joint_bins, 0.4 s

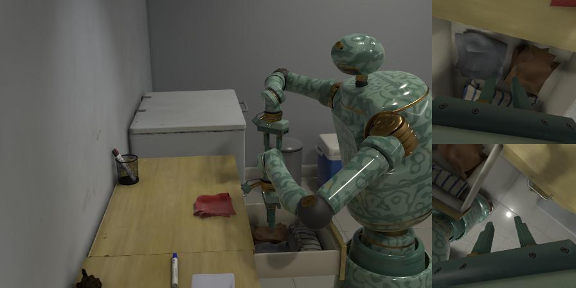R joints 114 56 -94 137 130 -108 66, 388 -206 873, 0 -1 -100, 76 -65 0, 40. L joints 72 29 -75 115 105 -124 123, 435 91 732, -1 0 -100, 1 -100 0, 29. Torso joints 184. Base. Camera 632 1461 1482, -2 -94 -33, -100 3 -3

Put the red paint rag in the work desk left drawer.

129 128 128 128 129 128 128 93 151 123 129 129 159 116 145 74 127 128 128 128
